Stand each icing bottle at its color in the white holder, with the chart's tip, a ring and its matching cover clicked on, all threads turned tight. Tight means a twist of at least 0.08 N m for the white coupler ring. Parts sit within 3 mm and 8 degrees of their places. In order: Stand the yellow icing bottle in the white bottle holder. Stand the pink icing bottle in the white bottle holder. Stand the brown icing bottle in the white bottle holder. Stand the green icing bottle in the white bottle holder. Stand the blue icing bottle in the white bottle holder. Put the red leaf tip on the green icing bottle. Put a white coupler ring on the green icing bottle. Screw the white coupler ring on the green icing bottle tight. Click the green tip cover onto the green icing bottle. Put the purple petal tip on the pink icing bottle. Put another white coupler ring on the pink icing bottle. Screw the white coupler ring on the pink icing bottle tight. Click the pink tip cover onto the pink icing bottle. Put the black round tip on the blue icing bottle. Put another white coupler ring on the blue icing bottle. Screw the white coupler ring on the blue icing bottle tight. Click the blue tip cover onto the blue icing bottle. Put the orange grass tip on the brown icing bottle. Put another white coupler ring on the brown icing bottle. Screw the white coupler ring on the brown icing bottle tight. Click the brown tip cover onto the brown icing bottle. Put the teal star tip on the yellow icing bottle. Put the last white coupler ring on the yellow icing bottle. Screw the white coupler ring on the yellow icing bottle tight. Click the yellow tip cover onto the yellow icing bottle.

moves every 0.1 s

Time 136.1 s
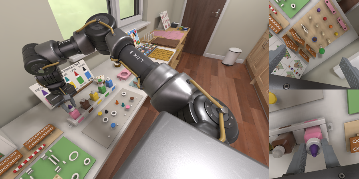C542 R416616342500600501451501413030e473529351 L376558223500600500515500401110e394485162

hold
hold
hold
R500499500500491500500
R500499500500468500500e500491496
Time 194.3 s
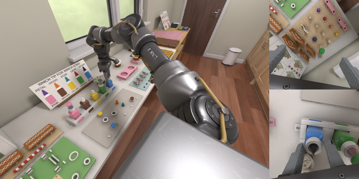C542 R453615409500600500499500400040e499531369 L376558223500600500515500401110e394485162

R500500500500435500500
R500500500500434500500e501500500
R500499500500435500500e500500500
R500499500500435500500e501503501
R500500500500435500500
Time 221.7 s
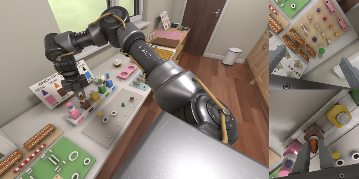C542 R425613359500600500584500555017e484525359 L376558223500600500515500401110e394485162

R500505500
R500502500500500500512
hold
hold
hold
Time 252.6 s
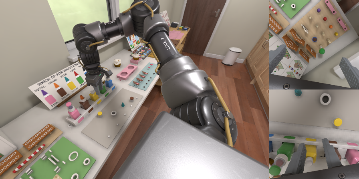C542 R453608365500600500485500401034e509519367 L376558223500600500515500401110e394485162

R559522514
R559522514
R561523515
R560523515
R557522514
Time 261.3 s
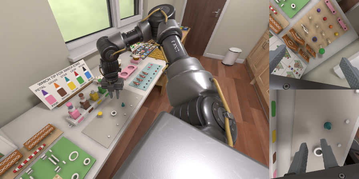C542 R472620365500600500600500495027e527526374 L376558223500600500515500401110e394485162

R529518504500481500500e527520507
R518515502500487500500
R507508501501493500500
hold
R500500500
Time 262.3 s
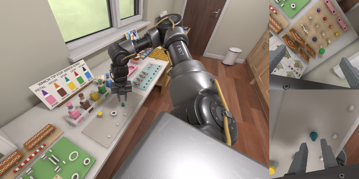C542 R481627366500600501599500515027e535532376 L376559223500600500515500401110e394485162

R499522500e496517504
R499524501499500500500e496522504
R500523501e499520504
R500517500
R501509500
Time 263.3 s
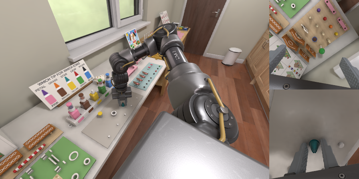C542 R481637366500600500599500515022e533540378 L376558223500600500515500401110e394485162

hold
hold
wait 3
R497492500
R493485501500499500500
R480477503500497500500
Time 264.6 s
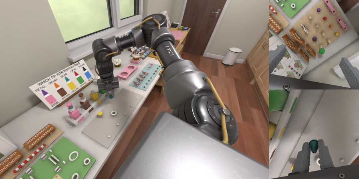C542 R461621370500600500597500524017e518531374 L376558223500600500515500401110e394485162

R450467510500494500500
R450467510500493500500
R453471509500494500500
R458478508501494501500
R472493506501495500500
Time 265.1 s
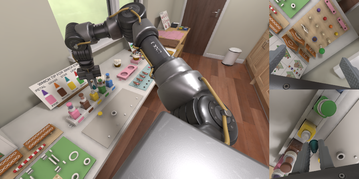C542 R438607375500600500594500534017e497522365 L376558223500600500515500401110e394485162

R486507503500496500500
R496510502
hold
hold
hold
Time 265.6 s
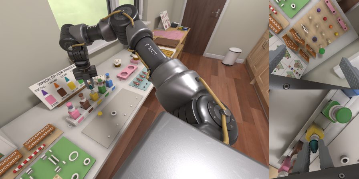C542 R434609376500600500593500537017e492524363 L376558223500600500515500401110e394485162

R500500499
hold
hold
hold
R501500499
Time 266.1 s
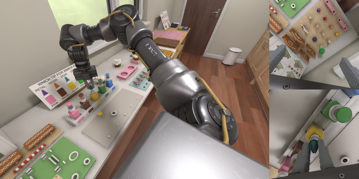C542 R434609376500600500593500537017e492524363 L376558223500600500515500401110e394485162

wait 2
R500500500
hold
R500502500
R501505500
R501508500
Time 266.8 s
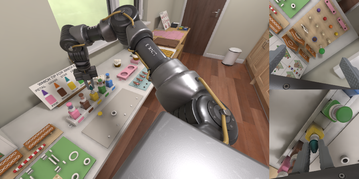C542 R434609375500600500593500537017e492525363 L376558223500600500515500401110e394485162

R501509500
R500509500
R500509500
R500507500
hold
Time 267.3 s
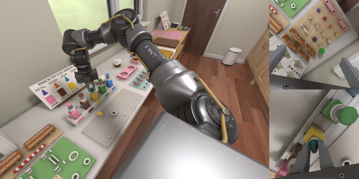C542 R434614376500600500593500537017e492527364 L376558223500600500515500401110e394485162

R500501500500500500512
hold
hold
hold
hold
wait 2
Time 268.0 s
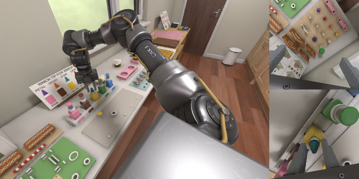C542 R434614376500600500593500537029e492527364 L376558223500600500515500401110e394485162

R501489499
R501478499500498501500
R501469499501489501500
R503469498501478500512
R509476493500467499500e509476494
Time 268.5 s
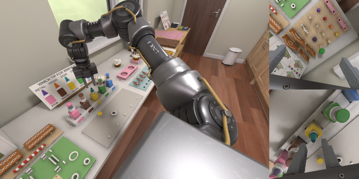C542 R435603375500600501585500553038e494521363 L376558223500600500515500401110e394485162

R515487488500459499500e516479498
R523503482500456500500
R529515479500455500500
R533523476499455500500
R534526474499455500500
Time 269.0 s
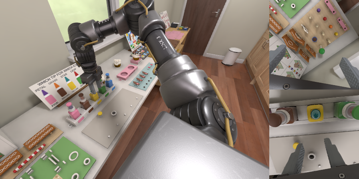C542 R445606367500600501535499594041e504516365 L376558223500600500515500401110e394485162

R533526473499455500500e524514514
R533526473500455500500
R533526475500455500500
R533526476500456500500e517519511
R530523478500461499500e514520511
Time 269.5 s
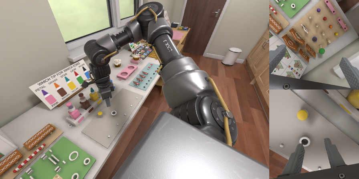C542 R461619355499600500462499593041e514523371 L376558223500600500515500401110e394485162

R524519481500467499500
R516515487500475500500
R508513492499483500500
R503508497499492500500
hold
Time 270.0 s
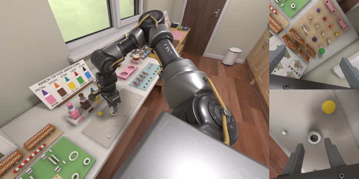C542 R468626349500600500430500572041e517529373 L376558223500600500515500401110e394485162

hold
R500499500500500500500
hold
R501503500
R501510500
R501518500
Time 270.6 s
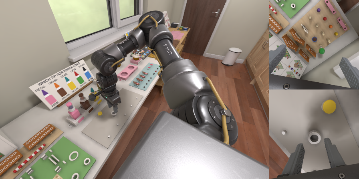C542 R469627349500600500430500572041e517530374 L376558223500600500515500401110e394485162

R500524500
R500524500
R500520500
R500513500
hold
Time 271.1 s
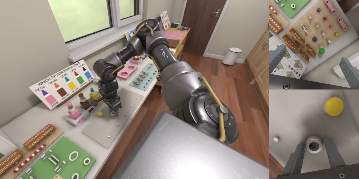C542 R469637349500600500430500572041e514536375 L376558223500600500515500401110e394485162

R500502500
hold
R500500500501500500484
hold
hold
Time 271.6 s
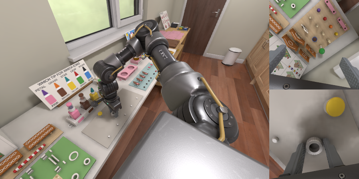C542 R469638349500600501430499572032e514537375 L376558223500600500515500401110e394485162

hold
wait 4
R498491502499499500500
R494482505499498500500
R485473512500495500500
R476469518501492500500
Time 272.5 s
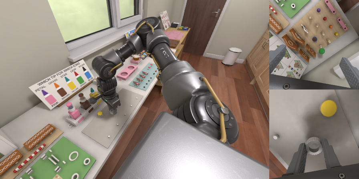C542 R466632351500600500428500570031e514533374 L376558223500600500515500401110e394485162

R468463524500489500500
R464460527500488500500
R462457529500487500500
R462458529500487500500
R461457529500487500500
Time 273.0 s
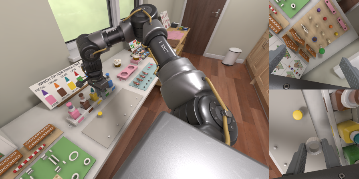C542 R450613363500600499416500554031e507523369 L376558223500600500515500401110e394485162

R462459529501487500500
R465470527501486500500
R471485523501486500500
R482503515501489500500
R492513507500493500500
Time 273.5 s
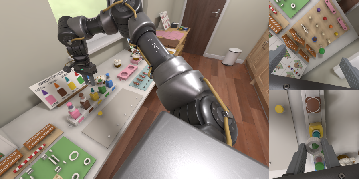C542 R435602375500600500406500535031e494518361 L376559223500600500515500401110e394485162

R498512502500496500500
hold
hold
hold
hold
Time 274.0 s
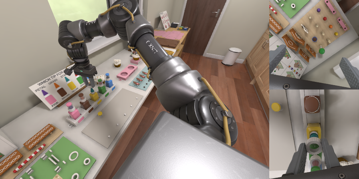C542 R434605375500600500405500532031e493519361 L376558223500600500515500401110e394485162

R501505500
R501509500
R501514500
R500516500
R500516500
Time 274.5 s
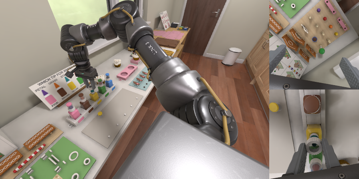C542 R434610375500600500405500532031e492522362 L376558223500600500515500401110e394485162

R500514500
R500510500
R500508500500504501500
R500505500500525500500
R500502500500548500500
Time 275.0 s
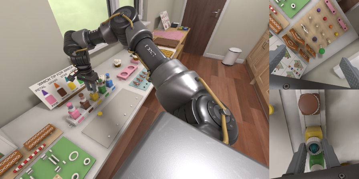C542 R434615375500600500409500542031e492526364 L376558223500600500515500401110e394485162

R500501499500562500500e501509504
R500501499500567500500
R500501499500567500500e501505502
R500501499500568500500e501503501
R500501499500567500500e501500500
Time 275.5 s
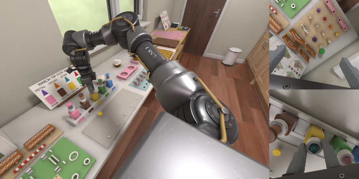C542 R434615375500600500481500598031e493529365 L376559223500600500515500401110e393485162

R500501499499567500500e501500500
R500501500499567501500e500499500
R500501500500567501500e500500500
R500501499500568500500e500503501
R500501499500567500500e500503501
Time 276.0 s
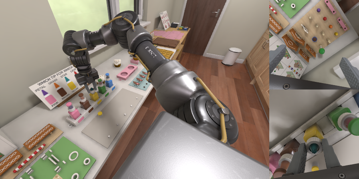C542 R434615375500600501585500553031e493529365 L376558223500600500515500401110e394485162

R500501500499567500500e500502501
R500501500499567501500e500499500
R500501500500568501500e500500500
R500501499500567500500e500498499
R500501500500567500500
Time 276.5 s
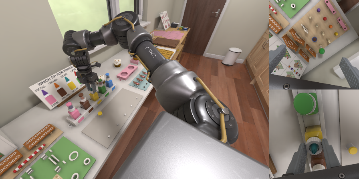C542 R434615375500600500586500449031e493529365 L376558223500600500515500401110e394485162

R500501500500567500500e501502501
R500501500500567500500e500501500
R500501500500567500500e500498499
R500501500500567500500e500500500
R500501500500568500500e501501501
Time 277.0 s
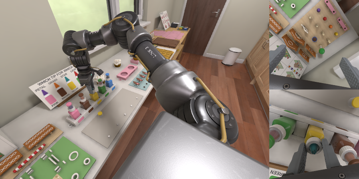C542 R434615375500600500493500400031e493529365 L376558223500600500515500401110e394485162

R500501500500567500500e501502501
R500501500500563500500e500501500
R500501500500543500500
hold
R500501500500505500500
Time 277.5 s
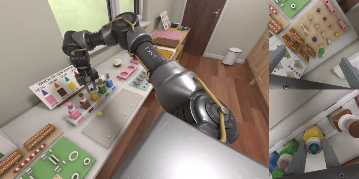C542 R434615375500600500423500437031e492529365 L376558223500600500515500401110e394485162

hold
hold
hold
R500501500500499500510
R500501500500499500509
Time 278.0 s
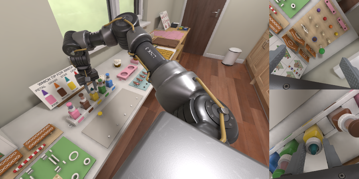C542 R434615375500600500422500437041e493530365 L376558223500600500515500401110e394485162

hold
hold
R500499499500487500500
R500499499500463500500
R500499500500443500500e499489496
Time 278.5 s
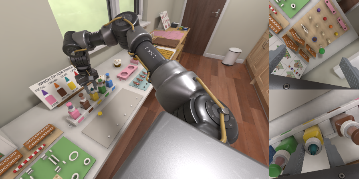C542 R434615375500600500443500418040e493529365 L376558223500600500515500401110e394485162

R500500500500434500500
R500500500500433500500
R500500500500433500500
R501500500500433500500e501499500
R500499500500433500500
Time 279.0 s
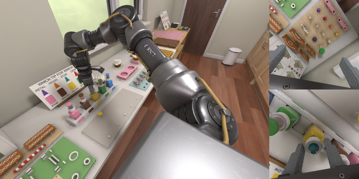C542 R434615375500600500547500412040e492525363 L376559223500600500515500401110e394485162

R501500500500432500500e500502501
R500499500500433500500e499501500
R500500500500433500500
R500500500500433500500e500501500
R500500500500432500500
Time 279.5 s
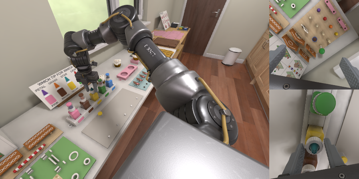C542 R434615375500600500600500491040e492525363 L376558223500600500515500401110e394485162

R500500500500433500500e500502501
R500500500500433500500e500502501
R500500500500433500500
R500500500500433500500e501500500
R500499500500432501500
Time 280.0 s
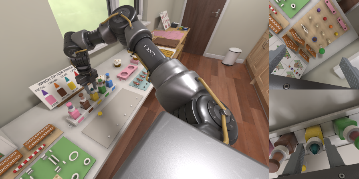C542 R434615375500600500544500590040e492525363 L376558223500600500515500401110e394485162

R501500500500433500500e502501501
R501500500500433500500e501502501
R500500500500432500500
R500500500500432500500e501501501
R500499500500446500486
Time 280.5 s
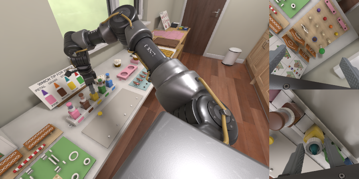C542 R434615375500600500440500580040e492525363 L376558223500600500515500401110e394485162

R500500500500469500500
R500500500
hold
hold
R500500500500501500494
R500500500500513500500
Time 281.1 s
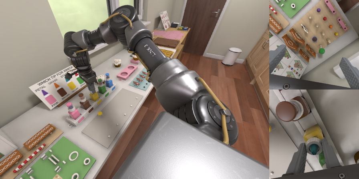C542 R434615375500600500428500569031e492525363 L376558223500600500515500401110e394485162

R500500500500536500500
R500500500500556500500
R500501500500566500500
R500501499500567500500e501508503
R500501499500567500500
